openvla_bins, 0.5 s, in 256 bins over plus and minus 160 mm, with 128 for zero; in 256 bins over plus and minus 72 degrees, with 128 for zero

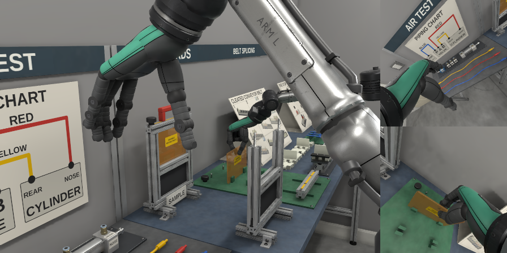R 167 89 1301, -3 97 24, -86 -14 49, 0, tips 15 36 124, 24 51 125, 6 51 126, -9 40 64, -21 39 58. L -52 10 452, 2 98 21, 85 9 -51, 96, tips 15 12 123, 21 -106 124, 4 -106 125, -13 -107 122, -28 -104 102. Base. Camera 465, -2 -98 -21

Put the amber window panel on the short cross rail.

128 118 126 128 128 128 0 128 129 128 127 127 127 128 126 127 127 128 124 128 129 125 128 128 128 128 128 128 255 128 128 128 128 128 128 128 128 128 128 128 128 128 128 128 128 128 128
